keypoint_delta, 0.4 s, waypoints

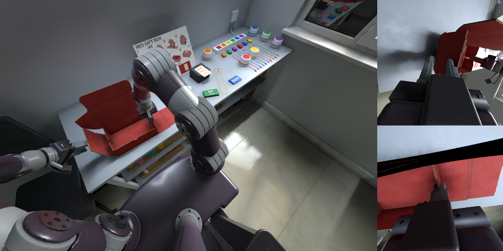R -229 653 425, -8 100 6, 80 3 60, 3. L -481 569 220, 22 78 59, 65 -57 50, 34. Base. Camera 710, 0 86 50, 100 0 0

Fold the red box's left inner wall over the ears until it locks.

R497506497510500507502499502 L546498535516491512474519479 B500500500
